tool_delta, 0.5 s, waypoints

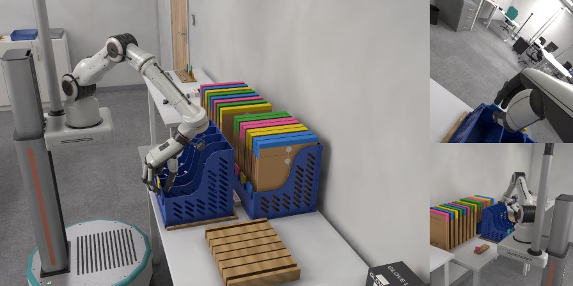R -198 808 1336, -5 100 0, -94 -5 -34, 15, tips 21 48 176, 33 84 178, 9 84 178, -14 57 93, -30 55 84. Base. Camera 958, 0 42 91, 100 0 0

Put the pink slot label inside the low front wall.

R446481467499500480499t500500500i500500500m500500500r500500500l500501500 B500500500
